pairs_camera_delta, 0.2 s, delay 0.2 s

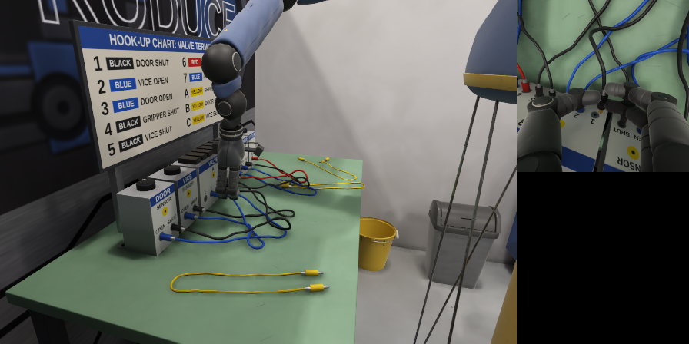R -77 56 912, -4 84 54, -14 53 -84, 5, tips 0 -14 159, 15 12 160, -15 14 160. Base. Camera 1287, 0 -94 -33

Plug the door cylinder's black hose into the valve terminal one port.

position x=-32 y=+32 z=+33 rotation rx=+0.5 ry=+4.6 rz=+2.1 grip=-5 thumb thumb_x=+0 thumb_y=+21 thumb_z=-15 index index_x=+0 index_y=-16 index_z=-10 middle middle_x=+0 middle_y=-19 middle_z=-11 | base forward=+0 left=+0 turn_left=+0.0
